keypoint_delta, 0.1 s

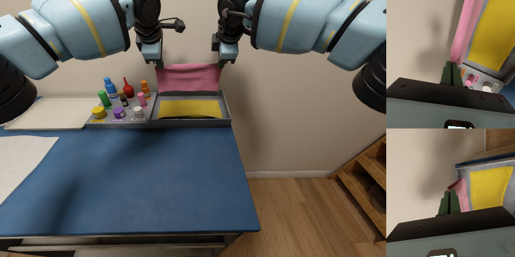R 100 209 537, 0 84 54, 0 54 -84, 2. L -118 210 538, 0 85 53, 1 53 -85, 2. Base. Head 0 45. Camera 388, 0 71 71, 100 0 0

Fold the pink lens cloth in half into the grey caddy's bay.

R500502505500500500500496508 L499502505500496508500500500
